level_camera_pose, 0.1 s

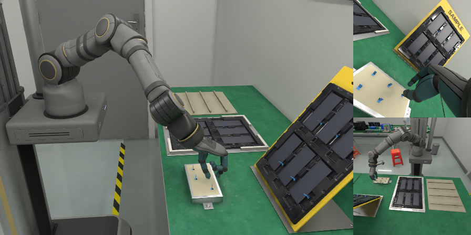R 97 441 620, 5 100 0, 100 -5 -3, 4, tips 13 27 105, 13 51 105, 5 37 62. Base. Camera 497, 0 42 91, 100 -1 0
R524610405505600500600495497004t500500500i500500500m500500500 B500500500

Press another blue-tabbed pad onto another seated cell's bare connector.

R524610402505600500600495497004i500501501m500500499
